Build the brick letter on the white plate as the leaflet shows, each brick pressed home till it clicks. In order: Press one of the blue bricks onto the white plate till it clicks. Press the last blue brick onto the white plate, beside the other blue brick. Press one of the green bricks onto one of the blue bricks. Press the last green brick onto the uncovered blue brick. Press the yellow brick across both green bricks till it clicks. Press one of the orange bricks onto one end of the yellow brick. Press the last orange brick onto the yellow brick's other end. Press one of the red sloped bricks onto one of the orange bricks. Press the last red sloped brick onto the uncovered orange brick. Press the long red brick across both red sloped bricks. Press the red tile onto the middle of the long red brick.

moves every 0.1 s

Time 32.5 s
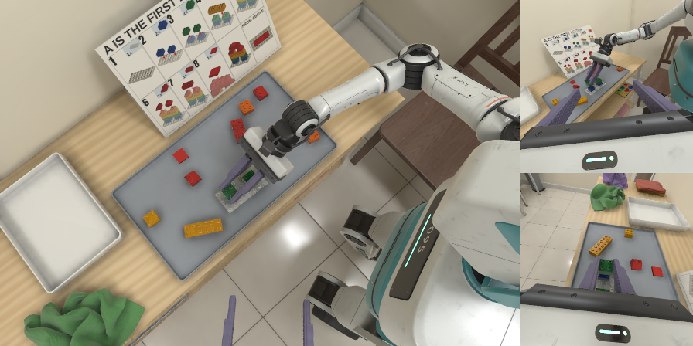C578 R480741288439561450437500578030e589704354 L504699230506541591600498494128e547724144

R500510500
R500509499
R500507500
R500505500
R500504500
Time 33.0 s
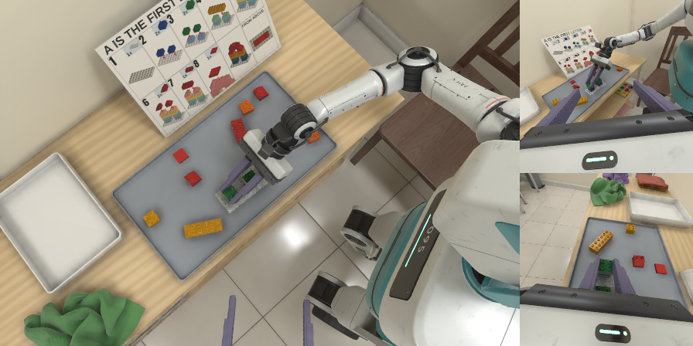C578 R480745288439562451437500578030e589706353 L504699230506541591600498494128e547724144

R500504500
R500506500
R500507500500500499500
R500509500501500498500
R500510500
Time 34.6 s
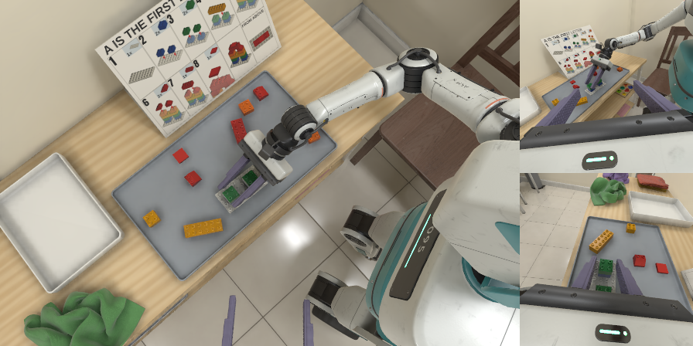C578 R480746288439562451437500578046e589706353 L504699230506541591600498494128e547724144

hold
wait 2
R499490499500501500500
R496482497500503499500
R488484488501509498500
R480491477501514498500
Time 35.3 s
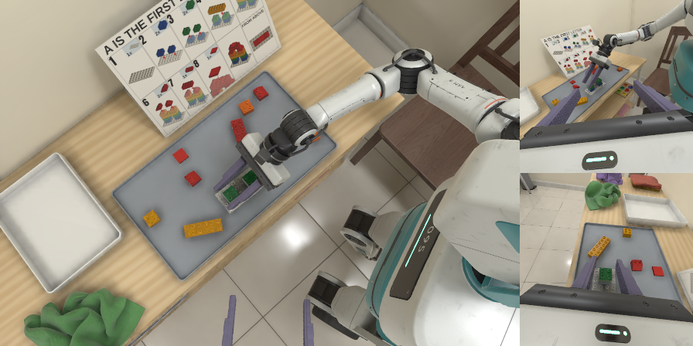C578 R476740284436564457445500583046e586705352 L504699230506541591600498494128e547724144

R477497474501517498500
R478501476501518497500
R478503477501518497500
R479504478501517498500
R483507481501514499500
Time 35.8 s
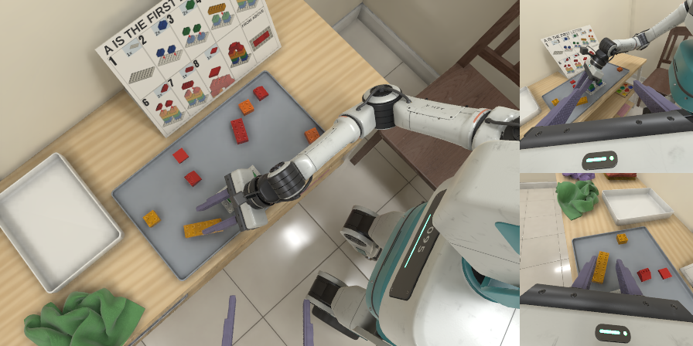C578 R464741271429567480473501596046e570712333 L504699230506541591600498494128e547724144

R488510486501510499500
R493511493501506499500
R498510498
R500506500
hold
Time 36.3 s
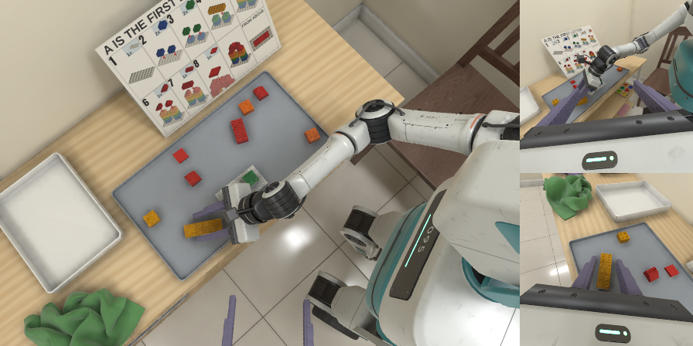C578 R462746269428568486481500598046e567714325 L504699230506541591600498494128e547724144

hold
R500506500
R500511500
R500514500
R500512500
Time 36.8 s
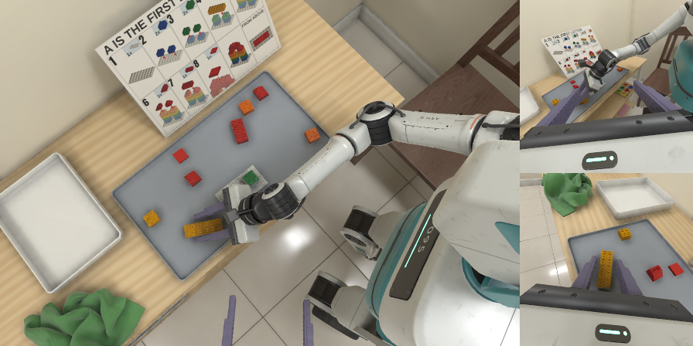C578 R462750269428568486481500598046e568715325 L504699230506541591600498494128e547724144

R500509500
R500505500
R500503500
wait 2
R500500500500500500460
R500500500500500500460
R500500500500500500460
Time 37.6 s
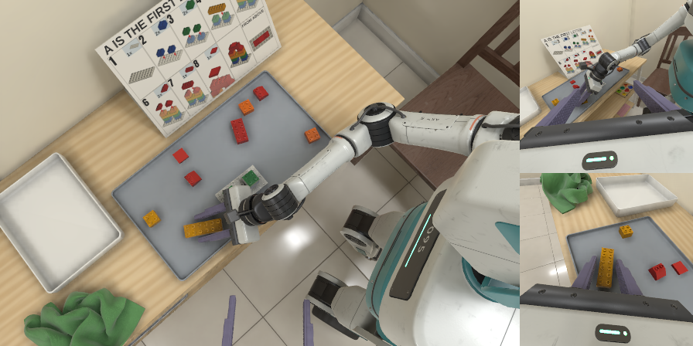C578 R462753269428568486481500598046e569716324 L504699230506541591600498494128e547724144

hold
hold
R500500500500500500469
hold
hold
R500490500
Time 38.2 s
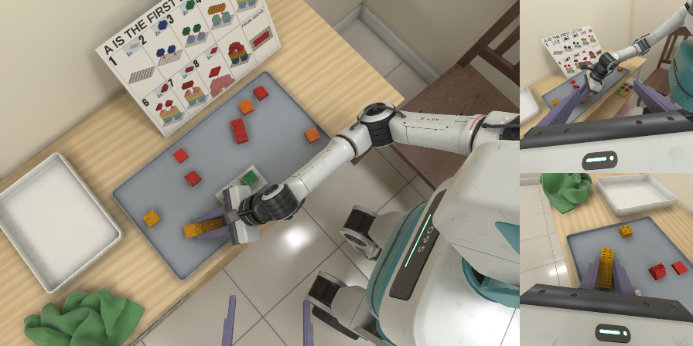C578 R462752269428568486481500598030e569716324 L504699230506541591600498494128e547724144

R501479501500499500500
R505469505500494500500
R510464511500490500500
R518467518500486500500
R525474525500484500500
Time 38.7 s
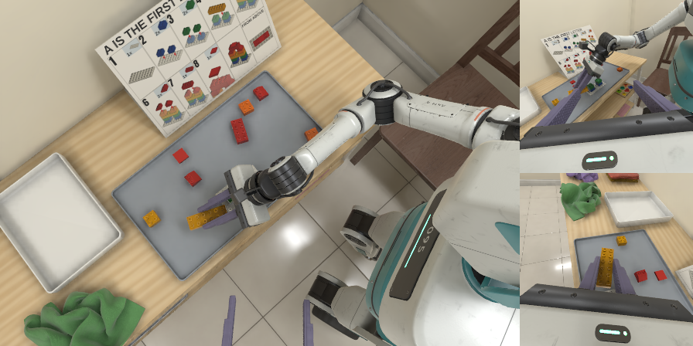C578 R468736275431568474465499594030e570709335 L504699230506541591600498494128e547724144

R530483530500483499500
R531490532500483499500
R529494530499484500500
R526497526499487500500
R521503521500491500500
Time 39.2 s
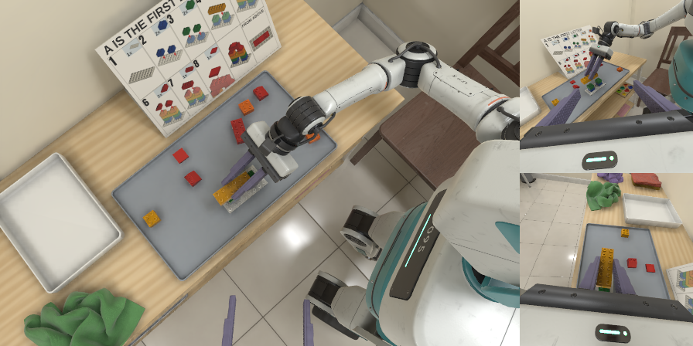C578 R483731290441568456441500580030e586702354 L504699230506541591600498494128e547724144

R515509515500494499500
R507510508500497499500
R502508503
R500506500
R500504500500500500500
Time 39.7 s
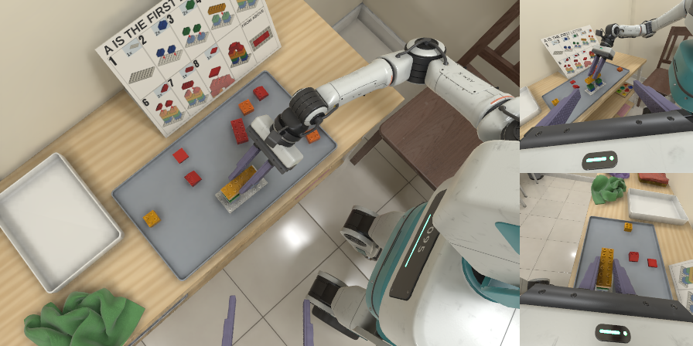C578 R486735293443568454437500578030e591702357 L504699230506541591600498494128e547724144

hold
hold
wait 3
R500505500
R500509499
R500510499
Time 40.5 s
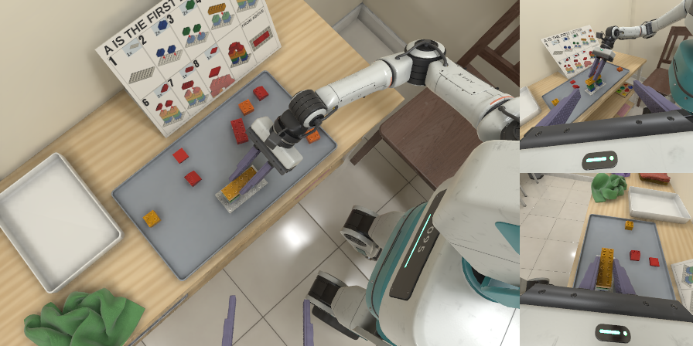C578 R486738293443568454437500578030e591703356 L504699230506541591600498494128e547724144

R499508500
R500506500
R500505500
R500504500
R500504500
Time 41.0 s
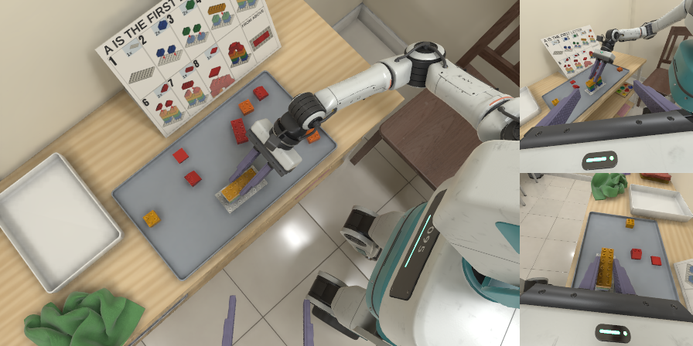C578 R486741293443568454437500578030e592704356 L504699230506541591600498494128e547724144

R500507500501500499500
R500510500501500498500
R500513500
R500515500501500497500
hold
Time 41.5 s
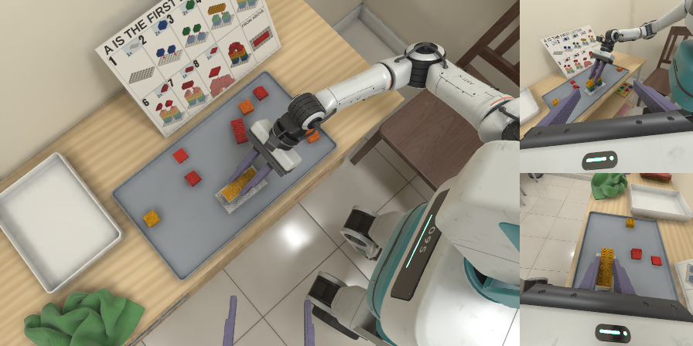C578 R486741293444569454437500578030e592704355 L505698230506541591600498494128e547724144

R500515500
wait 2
R501507500500500499500
R501502500500500500500
R501500500
R501500500500500500516
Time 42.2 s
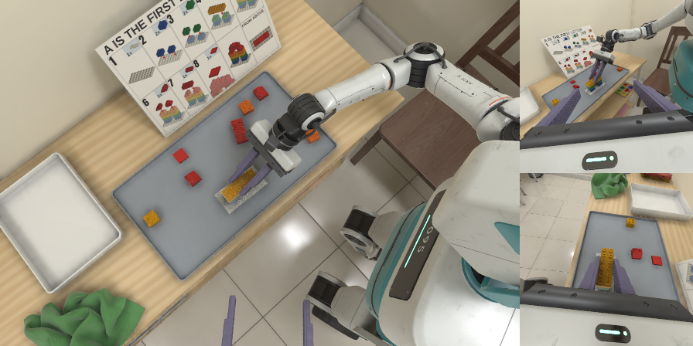C578 R486741293443568454437500578030e592705355 L504699230506541591600498494128e547724144

hold
hold
hold
hold
hold
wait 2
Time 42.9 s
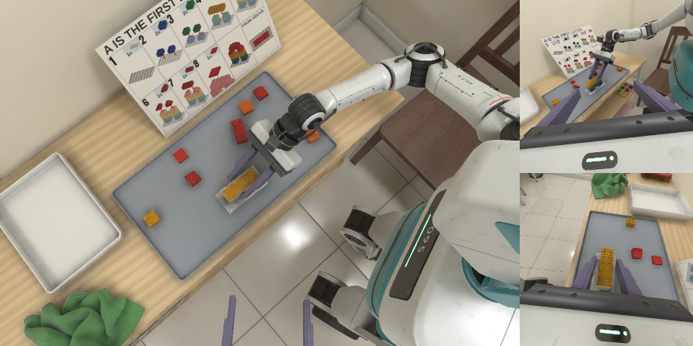C578 R486741293443568454437500578046e592705356 L504699230506541591600498494128e547724144

R500489501
R500479504
R501477519500502500500
R502483534499503501500
R502493546499503501500
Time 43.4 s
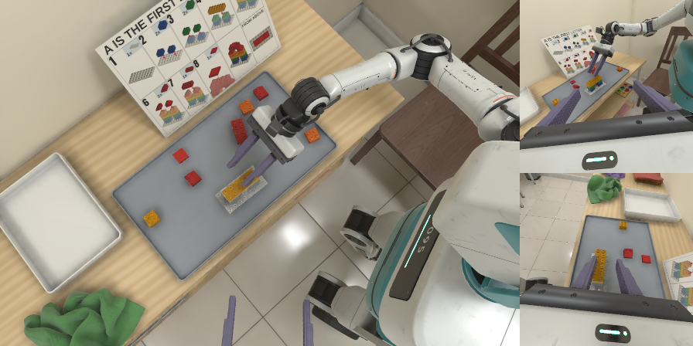C578 R486733301442568455439500579046e594700359 L504699230506541591600498494128e547724144

R502505551499504501500
R503510553499505501500
R503510553499505502500
R503510552500504502500
R502510551500504501500
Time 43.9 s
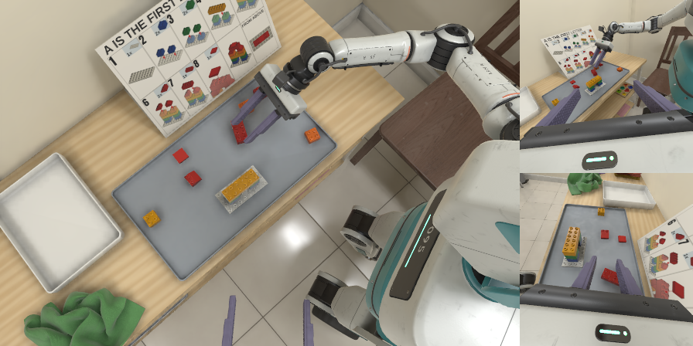C578 R488737330437565459445500584046e606698363 L504699230506541591600498494128e547724144

R502510546499504501500
R502510539500503501500
R501512530500503501500
R501514521
R501513511
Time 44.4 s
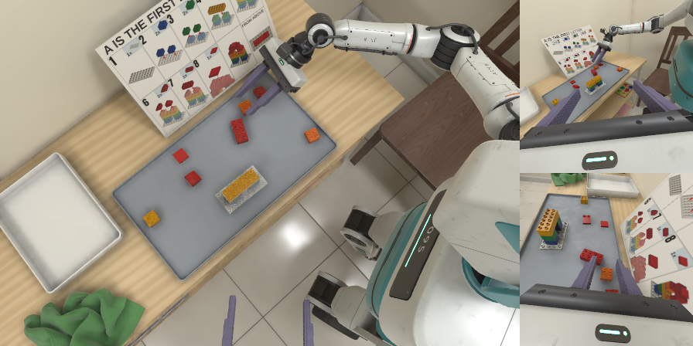C578 R489743349433564461450500587046e608699363 L504699230506541591600498494128e547724144

R500510504
hold
R500502500
hold
hold
R500506500
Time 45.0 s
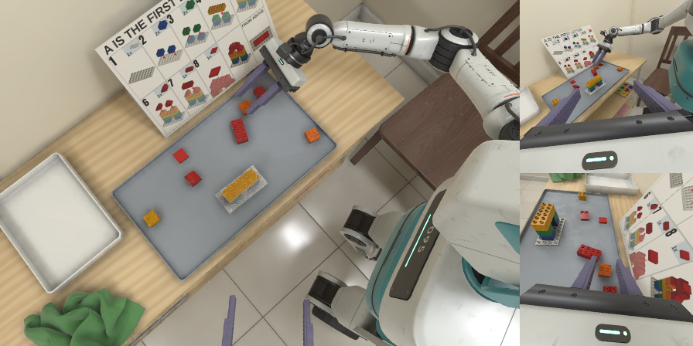C578 R489746350433564462450500587046e608700362 L504699230506541591600498494128e547724144

R500512500
R500514499
R499512500
R499509500
R500506500
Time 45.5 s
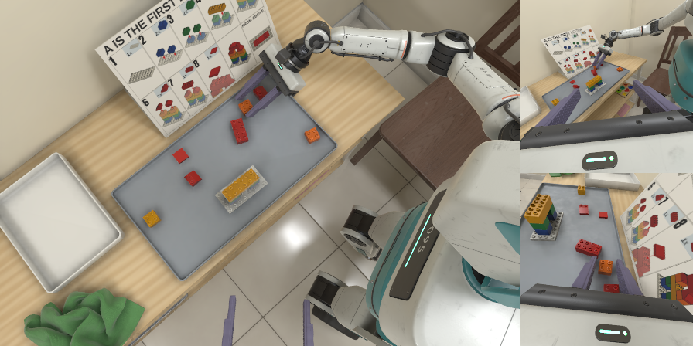C578 R489752350433564462450500587046e607702361 L504699230506541591600498494128e547724144

hold
hold
R500500500500500500460
R500500500500500500460
R500500500500500500460
hold
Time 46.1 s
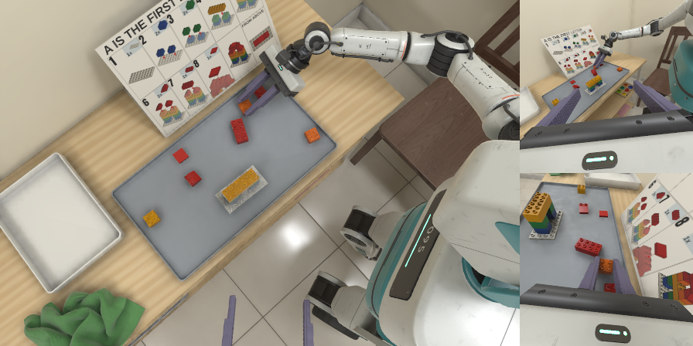C578 R489752350433564462450500587031e607703361 L504699230506541591600498494128e547724144

R500500500500500500469
hold
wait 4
R500490499
R499480497
R498476485500499500500
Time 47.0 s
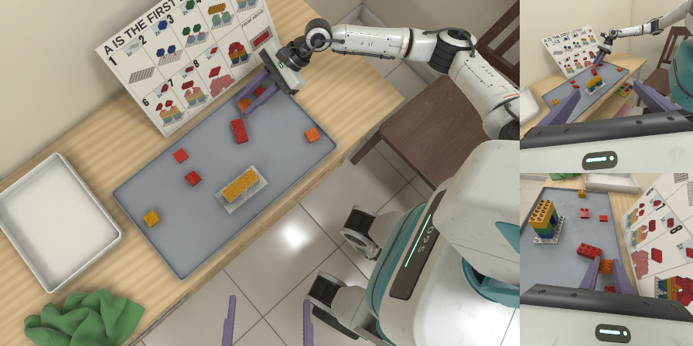C578 R489747349433564462450500587030e608701362 L504699230506541591600498494128e547724144

R496477470500498500500
R494480459500497500500
R493483454500496500500
R493485452499496500500
R493485452499496500500
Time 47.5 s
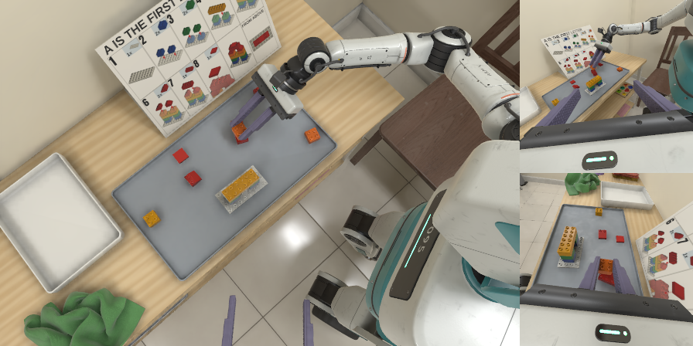C578 R485737325436564458445500583030e604699362 L504699230506541591600498494128e547724144

R493485453500496500500
R494485453500496500500
R494485453500496500500
R494486454500496500500
R494487459500497500500
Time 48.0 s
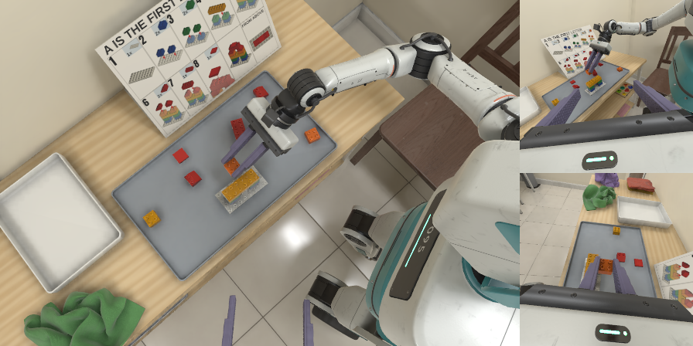C578 R482729300439564453439500579030e593700359 L504699230506541591600498494128e547724144

R495491464499497500500e480498493
R495497471
R497504479500499500500
R499506488500499500500
R500507497
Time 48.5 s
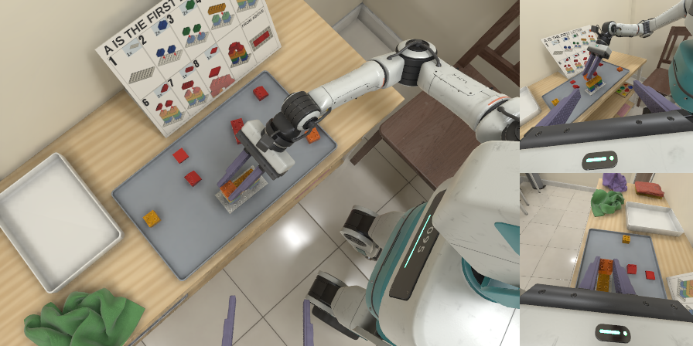C578 R480729288441564452437500578030e585701355 L504699230506541591600498494128e547724144

R500506500
hold
R500501500
hold
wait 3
R500505500
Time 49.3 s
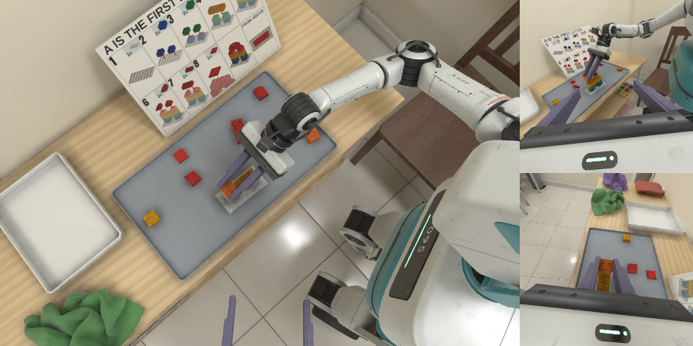C578 R480730288441564451437500578030e586701355 L504699230506541591600498494128e547724144

R500510500
R500510500
R500508501501500500500
R500507501
R500505500
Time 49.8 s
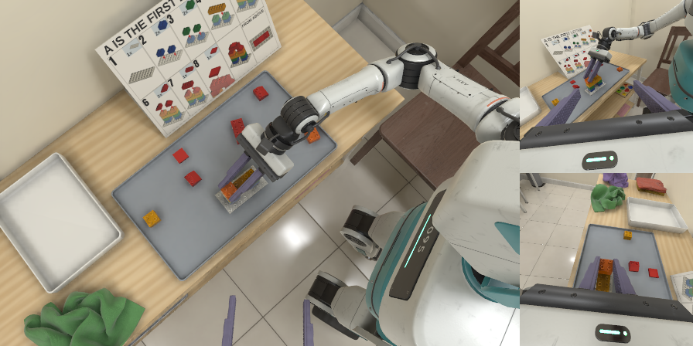C578 R480735288441564452437500578030e586703354 L504699230506541591600498494128e547724144

R500504499
R500504499
R500505500
R500508500500500499500
R500509500501500498500
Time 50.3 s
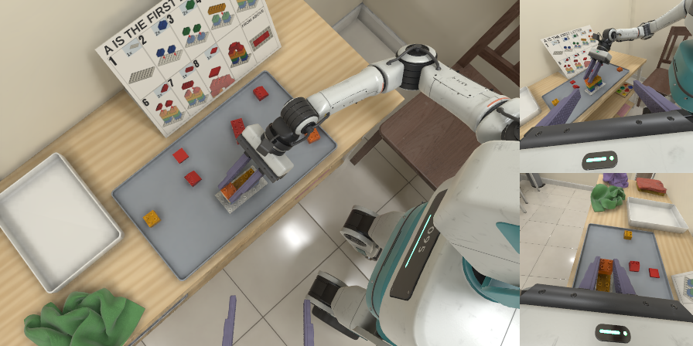C578 R480736288440564452437500578030e587704354 L504698230506541591600498494128e547724144

R500510500
hold
hold
R501504500
R501501500500501500500
R501500500
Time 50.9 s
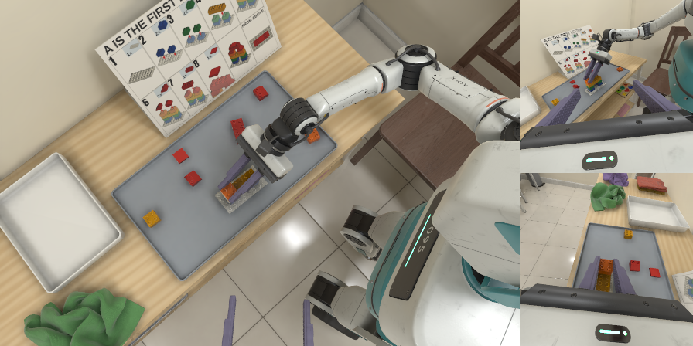C578 R480736288440564452437500578030e587704354 L504699230506541591600498494128e547724144

R501500500500500500516
R500500500
hold
hold
hold
hold
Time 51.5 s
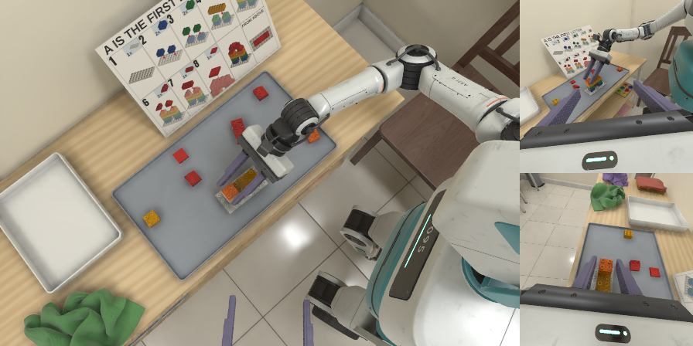C578 R480737288440564452437500578046e587704354 L504699230506541591600498494128e547724144

R501490501
R505482504
R517486514500502499500
R530495524501504499500
R537503529501505499500
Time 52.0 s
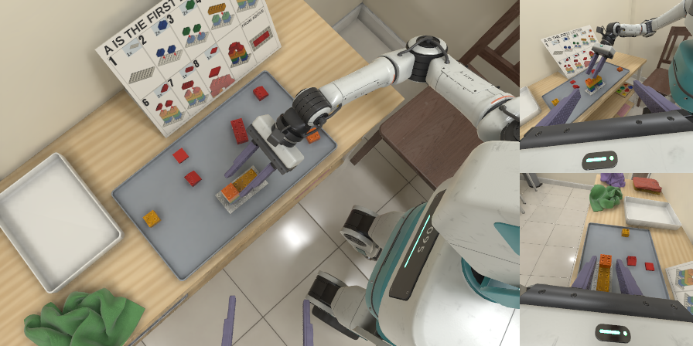C578 R487731294439565454440499580046e594701359 L504699230506541591600498494128e547724144

R540508531500505498500
R540509531500505498500
R540509531501506498500
R540509531501507499500
R540509531501506499500
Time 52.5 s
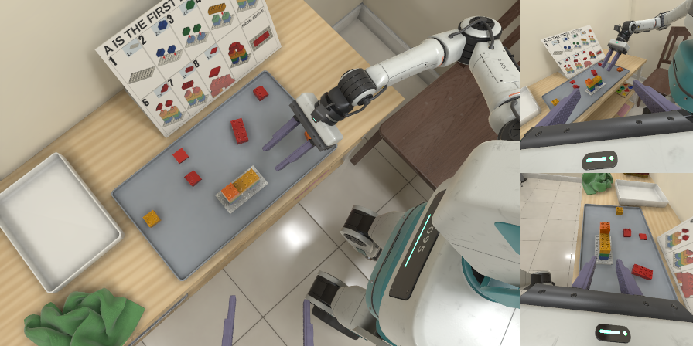C578 R509736311436567463450500586046e622695366 L504699230506541591600498494128e547724144

R539508531501505498500
R538509530500505498500
R534509527500505499500
R529509523501504499500
R522511517501503499500
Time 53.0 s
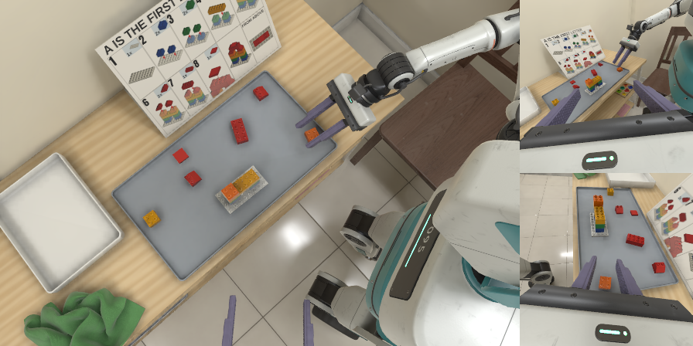C578 R529740326434569470458500591046e644678366 L504699230506541591600498494128e547724144

R516513512500502499500
R509512507
R503510503
R500507500
hold
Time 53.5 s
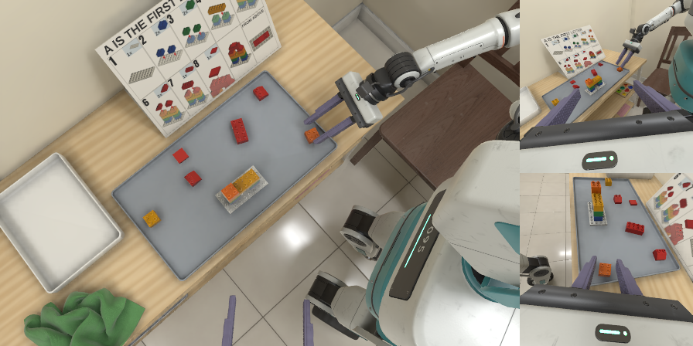C578 R533746330434569471460500591046e647675365 L504699230506541591600498494128e547724144

R500500500
hold
hold
R500505500
R500511500500499500500
R500514500
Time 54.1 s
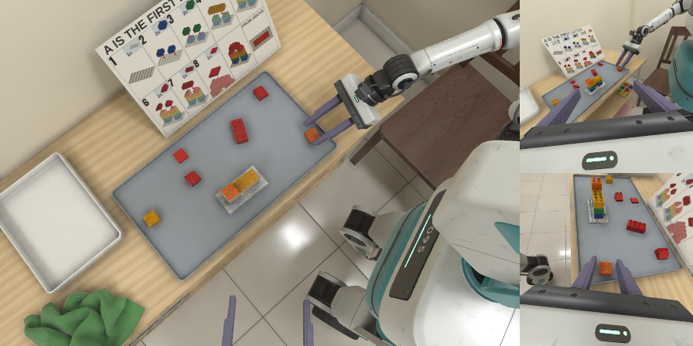C578 R533749330434569470459500591046e647676365 L504699230506541591600498494128e547724144

R500513500
R500509500
R500505500
hold
R500501500
hold
R500500500500500500460
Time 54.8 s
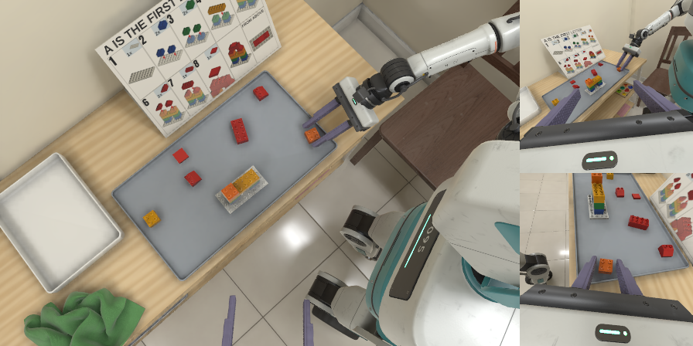C578 R533753330434569470459500591046e646679365 L504699230506541591600498494128e547724144

R500500499500500500460
R500500500500500500460
R500500500500500500460
R500500500500500500490
R500500500500500500490
R500500500500500500490
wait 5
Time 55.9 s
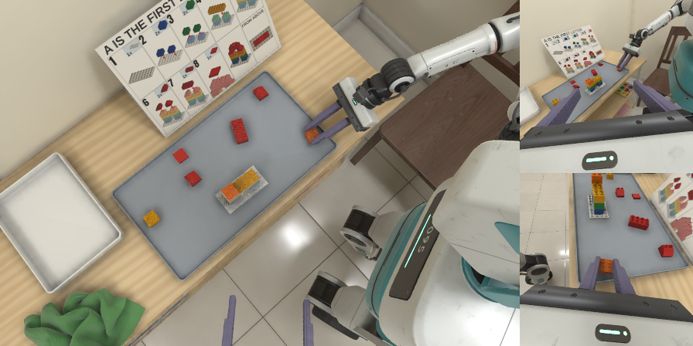C578 R533753330434569470459500591030e646679365 L504699230506541591600498494128e547724144

R500490500
R497480498500499500500
R487475490500497500500
R476475481500496500500e479515504
R468478475500495500500e467525504
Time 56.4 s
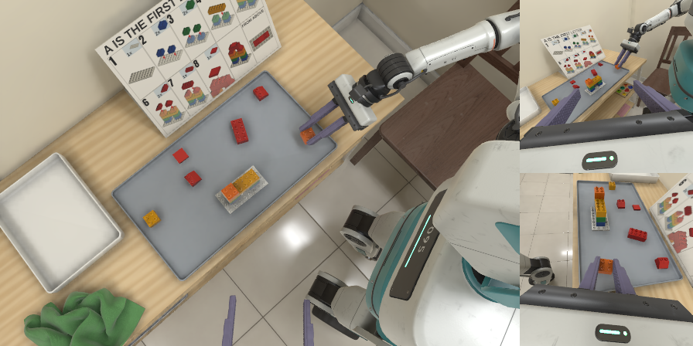C578 R528743325435569468456500590030e642680366 L504699230506541591600498494128e547724144

R464481472500494500500e459529503
R463482472500493500500
R463482472500493500500
R463482471500493501500
R464482472500493501500
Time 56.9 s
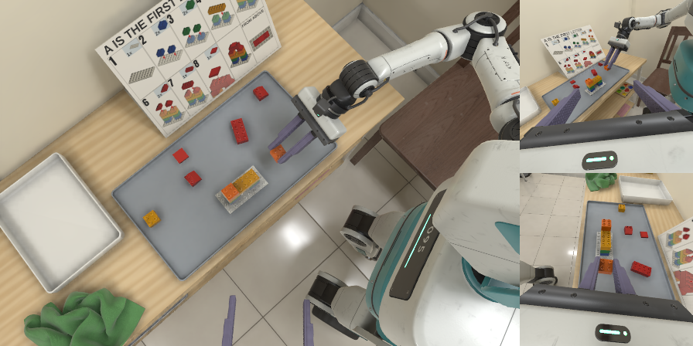C578 R508732310440569460444500583030e617694366 L504699230506541591600498494128e547724144

R468484475500494500500
R472488477500496500500
R477495482500497501500
R482502487500498501500
R491506493
